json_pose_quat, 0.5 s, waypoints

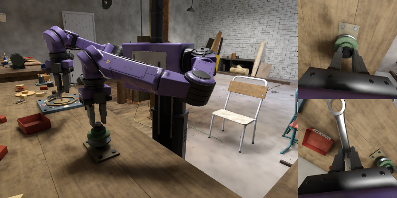R 442 -234 181, 0 0 -100, -58 82 0, 19. L 487 27 112, 0 0 -100, -94 35 0, 29. Base. Camera 876 499 379, -79 -53 -30, -55 83 -1
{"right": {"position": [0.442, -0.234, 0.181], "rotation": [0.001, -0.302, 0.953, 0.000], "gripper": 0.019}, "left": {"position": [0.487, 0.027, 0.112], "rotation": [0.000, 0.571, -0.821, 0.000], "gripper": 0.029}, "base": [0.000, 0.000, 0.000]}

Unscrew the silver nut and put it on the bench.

{"right": {"position": [0.442, -0.234, 0.182], "gripper": 0.001}, "left": {"position": [0.491, 0.029, 0.111], "rotation": [0.000, 0.529, -0.849, -0.001]}}
